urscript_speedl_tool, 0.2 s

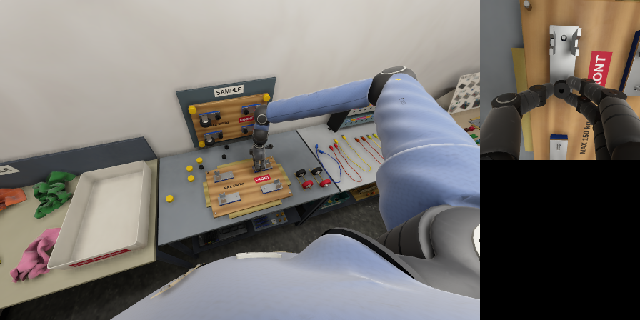R 98 800 575, 0 100 1, 25 0 -97, 17, tips 0 -20 176, 15 20 178, -15 19 177. Camera 864, 0 79 61, 100 0 0

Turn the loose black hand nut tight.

speedl(in_tool([0.005, 0.002, 0.000, 0.01, 0.01, 1.71]), a=5)
rq_move(251)
set_thumb([0.000, 0.000, 0.000])
set_index([0.000, 0.000, 0.000])
set_middle([0.000, 0.000, 0.000])
